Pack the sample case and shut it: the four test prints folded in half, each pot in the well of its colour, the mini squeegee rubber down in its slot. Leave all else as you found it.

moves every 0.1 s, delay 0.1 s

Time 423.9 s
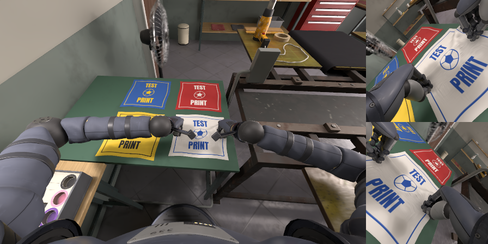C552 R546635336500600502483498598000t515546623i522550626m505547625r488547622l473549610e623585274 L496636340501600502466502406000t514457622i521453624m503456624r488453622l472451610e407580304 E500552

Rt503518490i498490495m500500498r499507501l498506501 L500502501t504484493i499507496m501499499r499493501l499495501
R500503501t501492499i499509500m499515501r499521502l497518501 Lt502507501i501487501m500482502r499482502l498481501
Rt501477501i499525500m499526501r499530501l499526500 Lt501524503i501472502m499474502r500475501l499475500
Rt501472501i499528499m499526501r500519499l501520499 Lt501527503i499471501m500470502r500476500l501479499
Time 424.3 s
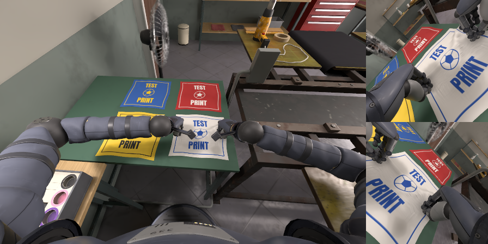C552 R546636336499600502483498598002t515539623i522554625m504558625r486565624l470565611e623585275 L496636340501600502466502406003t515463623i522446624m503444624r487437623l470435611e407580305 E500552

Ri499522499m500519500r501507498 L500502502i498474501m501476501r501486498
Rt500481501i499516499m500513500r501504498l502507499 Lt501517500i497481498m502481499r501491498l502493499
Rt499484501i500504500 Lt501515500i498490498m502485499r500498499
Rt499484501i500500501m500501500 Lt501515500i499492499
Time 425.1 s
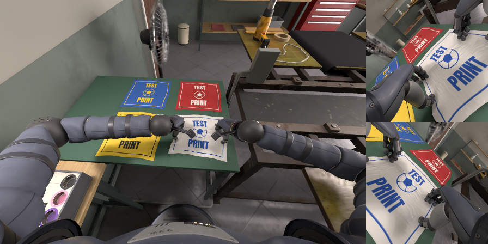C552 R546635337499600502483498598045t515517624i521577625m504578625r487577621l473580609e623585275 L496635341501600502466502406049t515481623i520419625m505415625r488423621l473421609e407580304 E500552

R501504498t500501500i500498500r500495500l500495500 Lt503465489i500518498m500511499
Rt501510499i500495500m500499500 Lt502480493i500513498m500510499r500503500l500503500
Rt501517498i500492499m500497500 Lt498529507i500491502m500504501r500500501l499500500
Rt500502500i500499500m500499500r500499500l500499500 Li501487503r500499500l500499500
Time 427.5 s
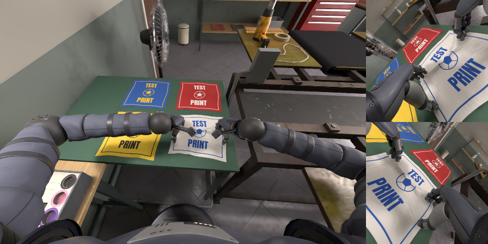C552 R546633336500600500483500598065t515507626i521587626m504586626r487584624l471586610e623584275 L496633340500600500466500406087t515503625i520398625m504404626r488404622l472403606e407579305 E500552

Rr500507498l501505498
hold
hold
hold
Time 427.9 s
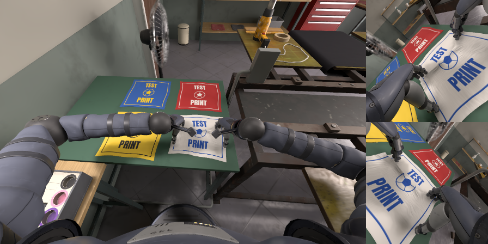C552 R546633336500600500483500599088t515495624i521598625m504598625r487599621l472598606e623584276 L496633340500600500466500406089t515505624i521401625m504402625r487401622l473401605e407579305 E500552

R499500502500501500500 L500500502499499500500
R497500504500502500500 L500500505499498500500
R496500506500503500500 L501499509500496500500
R495500508500504500500 L501500510500495500500
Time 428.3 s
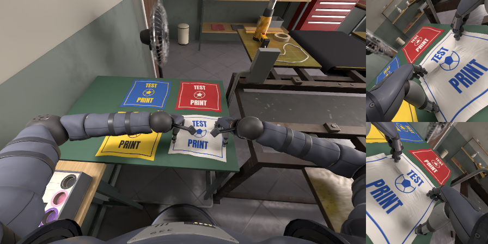C552 R545633338500600500485500599088t515495624i521598625m504598625r487599621l472598606e622585277 L496633342500600500469500405089t515505624i521401625m504402625r487401622l473401605e408579306 E500552

R496504507500504500500 L501504508500496500500
R498508504 L500508506
R499508501500501500500 L500508503
R500506500 L500506501
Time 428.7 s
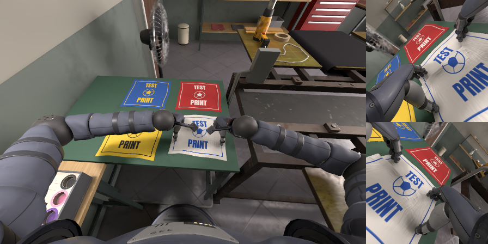C552 R544635340500600500489500599088t515495624i521598625m504598625r487599621l472598606e620587279 L497635345500600499472500404089t515505624i521401625m504402625r487401622l473401605e409580306 E500552

hold
R500504500
L500504500
Rt501500500
Rt501505500i500496500m500495500r500495500l500496502 Lt500496500i500506501m500505501r500503500l500503501
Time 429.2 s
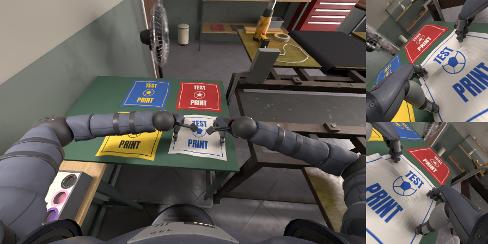C552 R544636340500600501489499599088t514495624i521598625m504598625r487599621l472598606e619588279 L497635346501600500473501404089t515505624i521401625m504402625r487401622l473401605e410581306 E500552

Rt501513500i500488500m500487500r500487500l500489503 Lt500488500i500514501m500513501r500511500l500510504
Ri500488500r500487500l500489503 Li500513500r500511500l500509503
Rt500514500i500487500m500487500r500487500l500490501 Lt500488500i500510499m500501500r500511500l500509502
Rt500501500i500488500m500501500r500488500l500494500 Lt500488500i500510500r500511500l500513501
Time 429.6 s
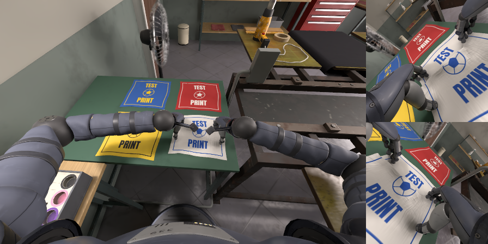C552 R544636340500600501489499599073t515501624i521588625m504591625r487586621l472587609e619588279 L497635346501600501472501404072t515496624i521414626m504405625r488411622l473411609e410581306 E500552

Rt500504500i500496500m500500501r500498500l500499500 Lt500488500i500505500r500512500l500506500
Rt501518500i500494500m500495500r500500501l500500501 Lt501488500i500505500r500505500l500505500
Rt502532497i500488499m500491500r500502500 Lt501502500r500505500l500503500
Rt503542493i500482498m500487499l500498500 Lt501503500i500505500
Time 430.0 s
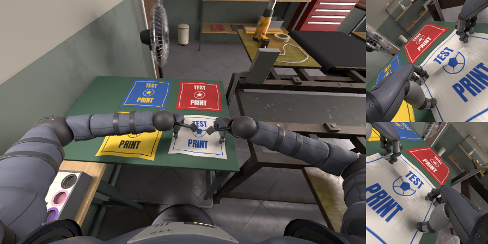C552 R544636340500600501489499599063t515507624i521581625m504589625r487581622l472584609e619588279 L497635346501600500473500404065t514490624i521418625m503403625r488422622l473419609e410581306 E500552

Rt503540491i500482497m501486499r500496500l500495500 Li500505500
Rt503529490i500483496m501484498r500490500l500490499 Li500505500
Rt501508498i500490498m500486499r500487500l500488500 Lt501492500i500503500m500502501r500493500l500494500
Rt499494503i500497500r500488500l500489500 Lt502477498i499510499m500506501
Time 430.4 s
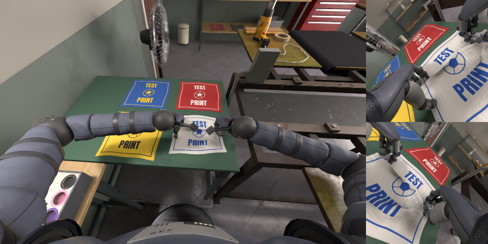C552 R544636340500600501489499599004t518548616i521561623m504574624r487575622l472576609e619588279 L497635346501600500472501404065t514493624i521421625m504405625r488424622l472422609e410580306 E500552

Rt498490505i500498501m500494500r500491500l500491500 Lt503463493i499517497m501510500
Rt498488505i500500501r500494500 Lt503461490i499519496m501514499r500501500l500501500
Rt499490504m500498501l500496500 Lt503471490i500517496m501518499r500507500l500506500
Rt499493503i500502501m500498501r500497500l500497500 Lt501487495i500512497m500518498r500510500l500509500
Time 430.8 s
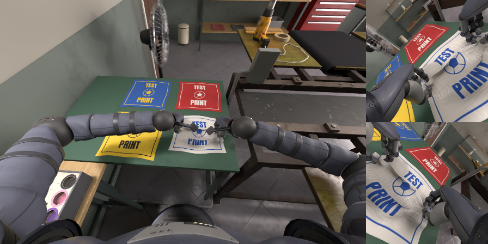C552 R544636340500600501489499599012t516537622i521559623m504568624r487563622l472565609e619588278 L497635346501600501472501404014t517454617i520440622m504411624r488420622l472419609e410581306 E500552

Rt499494502i500503501 Lt500500501i500507499m500514499r500510500l500510500
Ri500502501r500498500 Lt499505503i500504500m500509500r500508500l500508500
Rl501499500 Lt499508504i500504500r500507500l500507500
Rt500495501 Lt498509504i500502501m500501501l500505500
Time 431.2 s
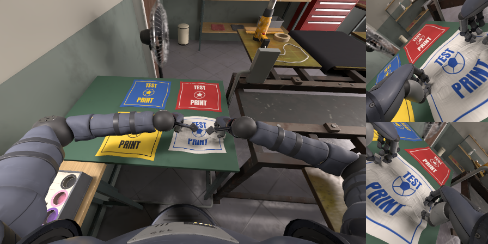C552 R544636340500600501489499599015t516534623i521562625m504568625r487561622l472563609e619588279 L497636346501600501472501404010t517458619i521441623m504424624r488432622l472430609e410581306 E500552

Rr500499500 Lt499508503i500500501r500504499
Rl500499500 Lt499507502i500499501l500502500
Lt499505502r500502500
Lt499504502i500498501m500501501l500501500
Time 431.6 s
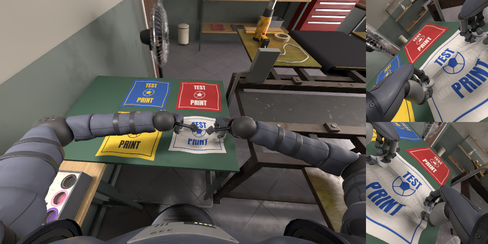C552 R544636340500600501489499599017t516533623i521562625m504568625r487560622l473562609e619588279 L497635346501600501472501404019t516467623i521442624m504423624r488436622l472433609e410581306 E500552

Lt500503501
Rt500499500m500498500 Lt500501500i500500501r500501500l500501500
Rt501509497i500494498m500495499 Lt501489496i500506498m500505499l500502500
Rt502521492i499488496m500491498 Lt502477491i500512495m500509499
Rt503529487i499484494m500489497 Lt503471487i499516493m500511498
Rm500489497 Li499514494r500501500
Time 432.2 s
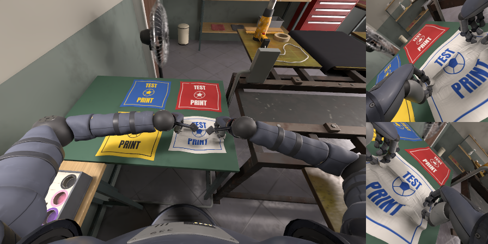C552 R544636340500600501489499599003t516542620i520556623m504565624r487560622l473562609e619588279 L497635346501600501472501404009t516459621i521444624m504426624r488437622l472435609e410581306 E500552

Ri500487495r500499500l500499500 Lt503477489i499515494m500509499r500502500l500501500
Rt503519491i500485495m500495499r500498500l500498500 Lt503477488i500517493m500505499r500503500l500502500
Rt503519491i500483494m500496500r500497500l500497500 Lt503476488i499519493m500504500r500503500l500503500
Rm500496499r500497500l500497500 Lt503476487m500503499r500503500l500503500
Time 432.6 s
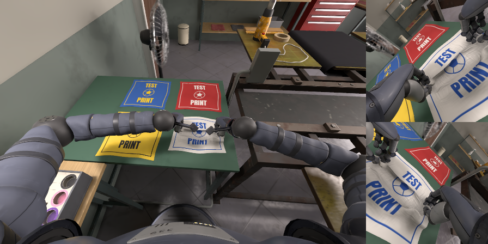C552 R544636340500600501490499599000t515546619i521558624m504558622r487559622l472561609e619588279 L497636346501600500473501404003t517458621i521443624m504435623r488439622l472436609e410581306 E500552

Rt504521489i498482493m501495498r500497500l500497500 Lt503475487i498520492r500503500l500503500
Ri497482493m501494498r500497500l500497500 Lt506474487i502521492m500502500r500503500l501503500
Rt504521489 Lm500502500
Ri500481492m500494498r500498500l500498500 Lt504474486i498522491m500502500r500502500l500502500
